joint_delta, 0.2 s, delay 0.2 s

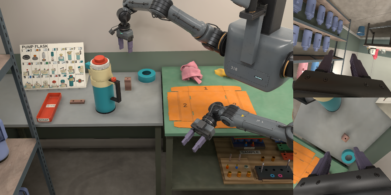R joints 132 25 92 86 70 38 -30, 258 -713 1046, 0 0 -100, 6 -100 0, 66. L joints 71 28 -97 118 -9 -89 106, 537 20 924, 92 0 -39, 0 100 0, 49. Torso joints 334. Base. Camera 1351 629 1876, -56 -60 -57, -72 69 -3

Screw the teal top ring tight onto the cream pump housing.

R419568489562482386287500 L500499499500500499500500 B500500500
